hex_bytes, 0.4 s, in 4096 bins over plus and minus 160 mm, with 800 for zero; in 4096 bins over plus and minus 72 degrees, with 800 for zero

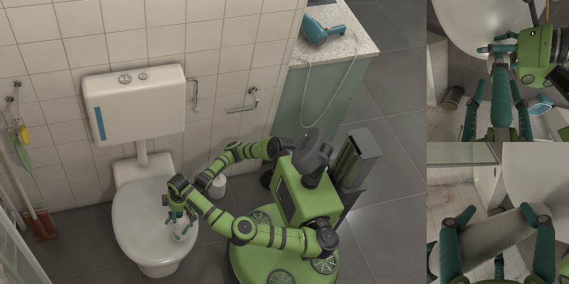R -45 1725 818, -50 50 -70, -16 75 64, 88. L -25 1613 823, 2 100 -1, 41 0 91, 59. Camera 1846, 6 80 59, 100 -7 0

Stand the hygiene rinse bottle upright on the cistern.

80080080080080080059A7FE8027A080080080044D
